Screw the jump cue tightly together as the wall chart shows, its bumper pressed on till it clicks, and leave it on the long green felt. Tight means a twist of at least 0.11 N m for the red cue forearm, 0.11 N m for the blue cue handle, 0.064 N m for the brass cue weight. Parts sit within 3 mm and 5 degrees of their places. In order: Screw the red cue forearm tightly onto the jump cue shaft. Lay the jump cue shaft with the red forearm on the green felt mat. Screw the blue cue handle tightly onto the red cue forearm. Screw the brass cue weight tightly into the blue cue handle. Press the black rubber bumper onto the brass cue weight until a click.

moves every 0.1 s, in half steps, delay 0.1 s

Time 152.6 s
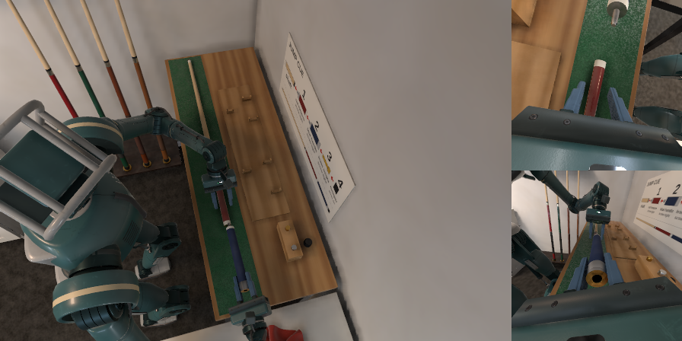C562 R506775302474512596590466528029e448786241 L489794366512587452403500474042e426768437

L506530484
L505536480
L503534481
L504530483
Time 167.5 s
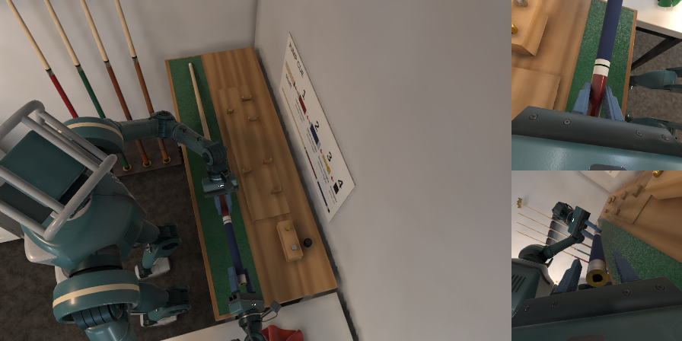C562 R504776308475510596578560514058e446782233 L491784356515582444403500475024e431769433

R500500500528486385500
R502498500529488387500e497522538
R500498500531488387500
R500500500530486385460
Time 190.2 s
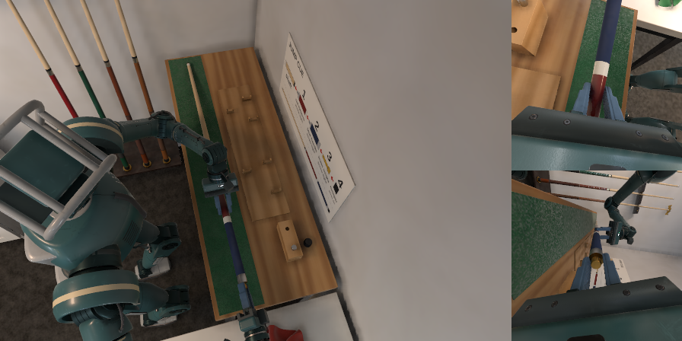C562 R508775295474510596465406500023e462741209 L491784357515582444403500475024e431768433

R500500500514496451500
R500500500526490409500
R500500500530488391500
R500500500531488387500
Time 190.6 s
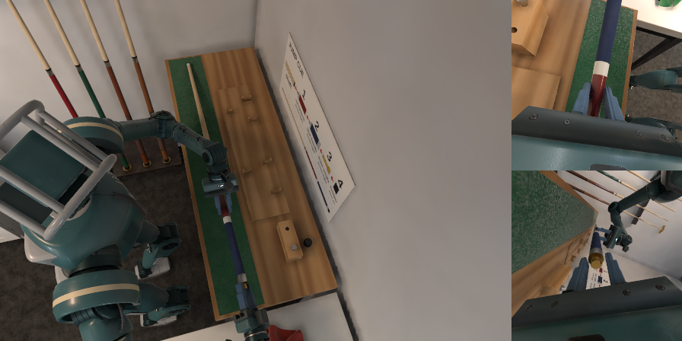C562 R508775295474510596427433487032e461742209 L491784356515582444403500475024e431768433

R498500500530488385500
R500500500530488385500e496504499
R500500500530488385500
R500500500531488387500
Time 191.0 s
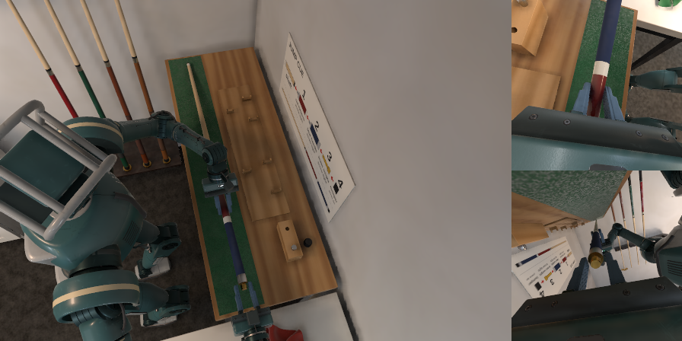C562 R508775295475511596405516473032e459744209 L491784356515582444403500475024e431768433

R500500500531488387500
R500498500531488387500
R500500500530488385500
R500500500530488385500
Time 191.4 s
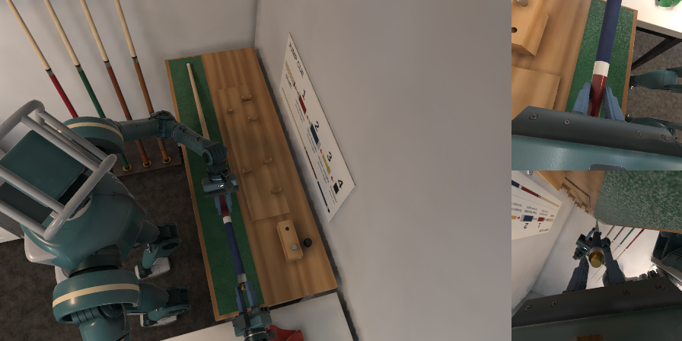C562 R508775295475511596454586479032e457748210 L491784356515582444403500475024e431768433

R500500500530486385500
R500500500531486387500
R500500500531488389500
R500500500533488386500
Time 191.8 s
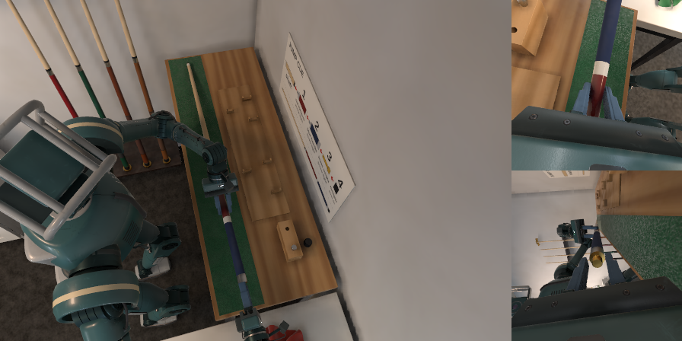C562 R508775295475510596539592500032e455753211 L491784356515582444403500475024e431768433

R500498500531488387500
R500498500531488387500
R500500500530488385500
R500500500530486385500
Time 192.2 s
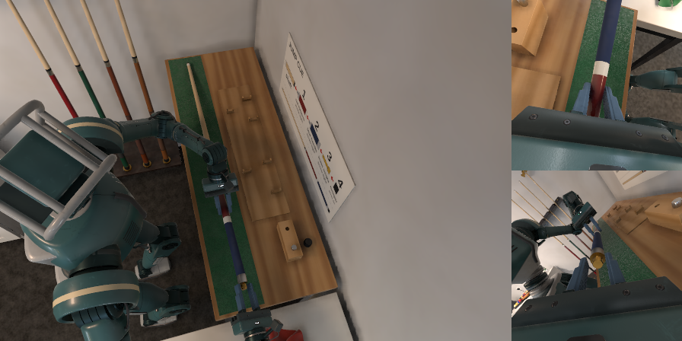C562 R508775295475509596593529522032e453761214 L491784356515582444403500475024e431768433

R500500500530486385500e493532520
R500500500531488387500
R500500500531488387500
R500500500528488394500
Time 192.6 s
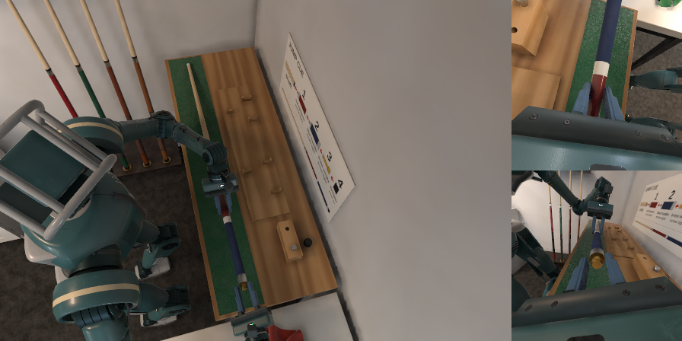C562 R508775295474509596578443526032e450768219 L491784356515582444403500475024e431768433

R500500500518492433500
hold
hold
R500500500500500500500
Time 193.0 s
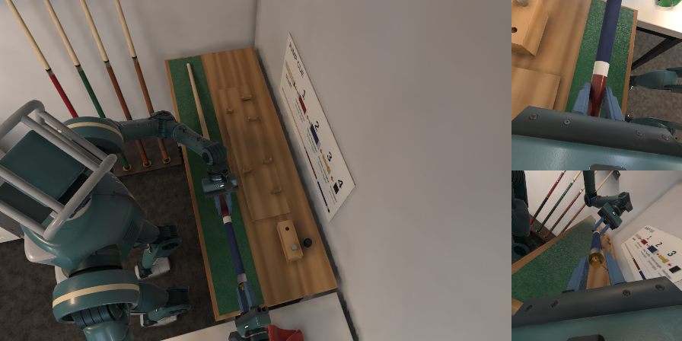C562 R508775295474509596548415521032e450771222 L491784356515582444403500475024e431768433

hold
hold
R500500500498500500500
R500502500498502500468
hold
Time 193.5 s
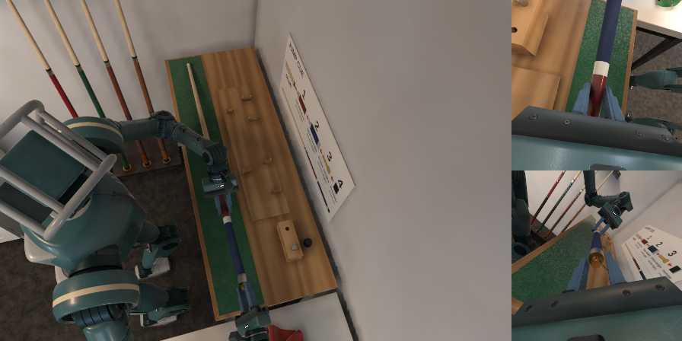C562 R508775295474510596548415522028e450771221 L491784356515582444403500475024e431768433

hold
hold
hold
hold
R500500500498500507500
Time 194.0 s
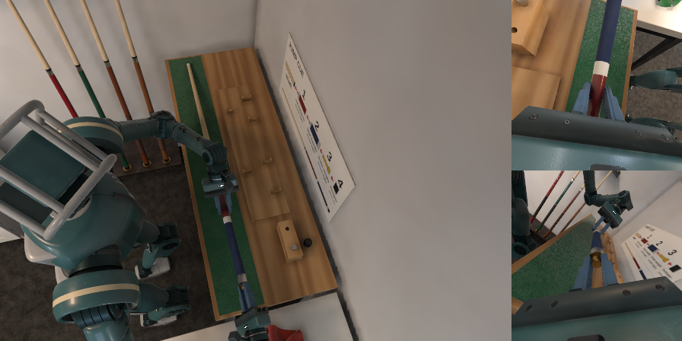C562 R508775295475510596548415522017e450771221 L491784356515582444403500475024e431768433

R498500500487504547500
R498500500476510591500
R498500500471512611500
R498500500469512613500
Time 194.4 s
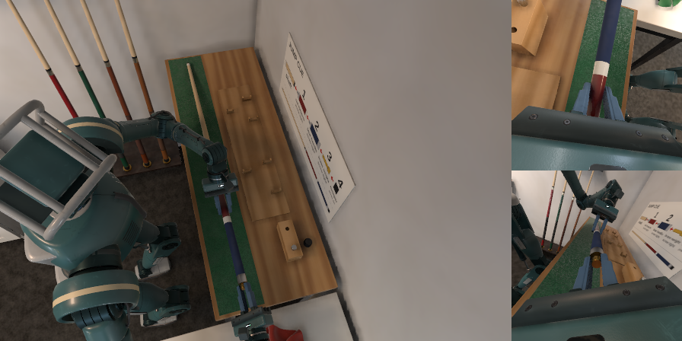C562 R508775295475510596587458527017e451766218 L491784357515582444403500475024e431768433

R498500500469512613500
R498500500470512615500e513460478
R498500500469512613500
R498500500469512613500
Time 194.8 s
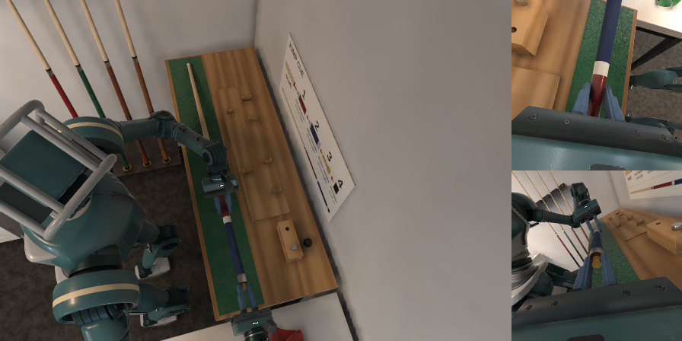C562 R508775295475510596588544518017e454758213 L491784357515582444403500475024e431768433

R499500502470512615500
R499500502469512613500
R498500500469512613500
R498500500469512613500
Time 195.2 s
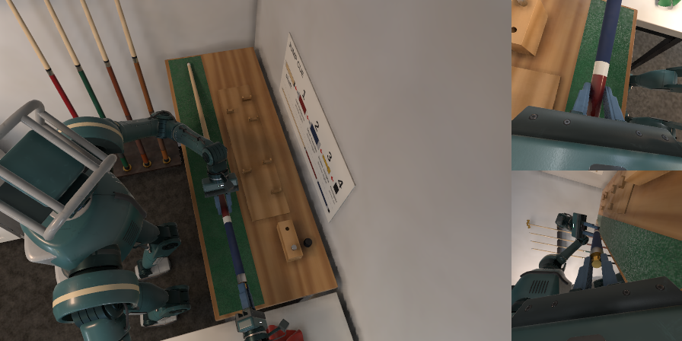C562 R508775295475510596523597496017e456752211 L491784357515582444403500475024e431768433

R498500500469512613500
R499500502469512613500
R499500502470512615500
R499500502470512615500
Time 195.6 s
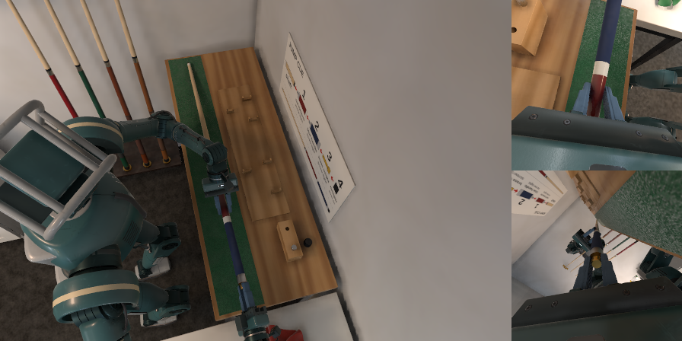C562 R508775295475510596441577477017e458747210 L491784357515582444403500475024e431768433

R498500500469512613500
R498500500469512613500
R499500502468512616500
R499500502471510611500
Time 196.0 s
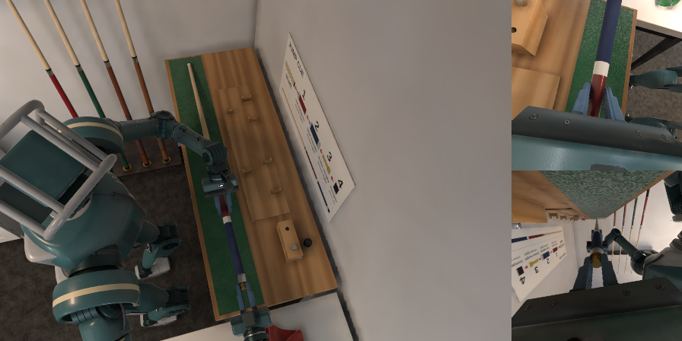C562 R508775295475511596403498475017e460743209 L491784357515582444403500475024e431768433

R498500500477508588500
R498500500483506562515
R498500500490502534506
R500500502497500511500
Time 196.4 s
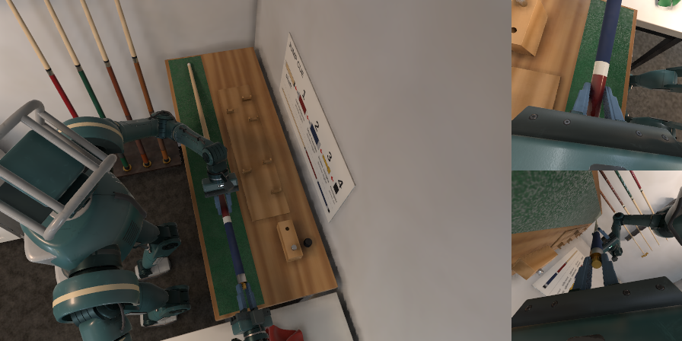C562 R508775296475511596415449483023e460742209 L491784356515582444403500475024e431768433

hold
R500500500502500491525
R500500498512494451500
R500500498524490409500
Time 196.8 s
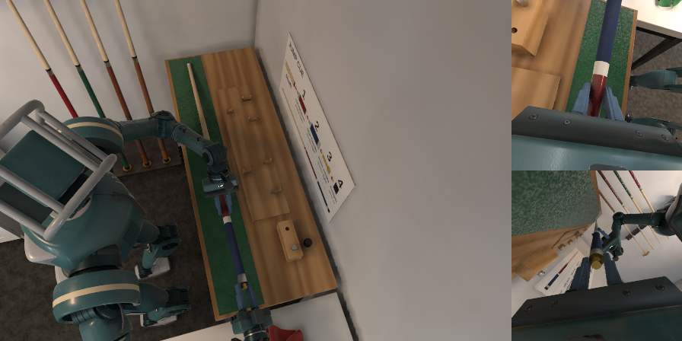C562 R508775296474511596409463480034e460742209 L491784356515582444403500475024e431768433

R500500500530488391500
R500500502531488387500
R500500500530488385500
R500498500530486385500
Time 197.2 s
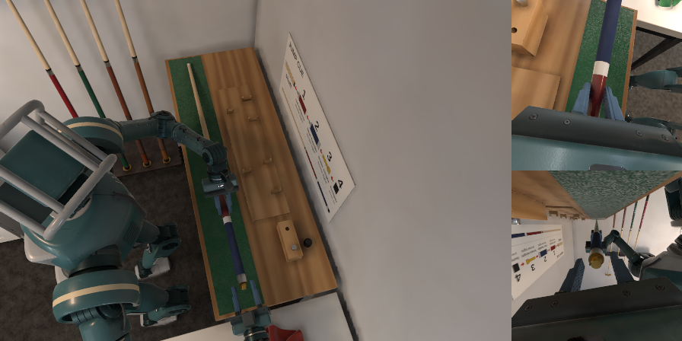C562 R508775296475511596416548473048e459746209 L491784356515582444403500475024e431768433

R500500500531486387500
R500500500531488387500e495514503
R500500500531488387500
R500498500530488385500
